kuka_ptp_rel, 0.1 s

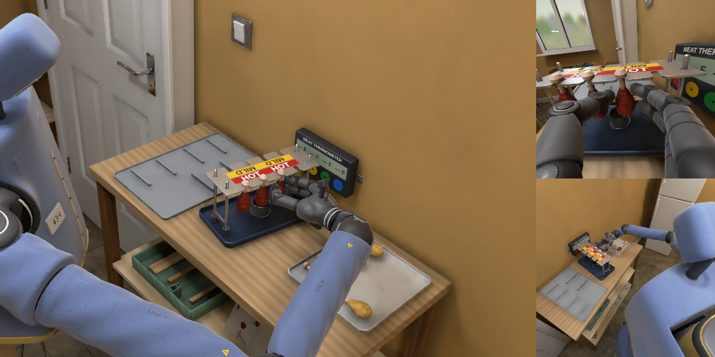R joints 75 25 -81 92 -34 51 157, 669 234 127, -55 83 -13, 83 53 -16, 30, tips 0 -29 177, 15 16 178, -15 31 178. Torso joints 575. Base. Camera 501 -1097 1103, 7 81 -58, 100 -5 6

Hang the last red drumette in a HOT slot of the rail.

PTP_REL {A1 0.85, A2 0.82, A3 -0.45, A4 0.27, A5 -0.61, A6 -0.39, A7 -0.81}
GRIP(38.4)
SET_index({index_x 0.0, index_y 1.1, index_z 0.0})
SET_middle({middle_x 0.0, middle_y -2.0, middle_z 0.0})
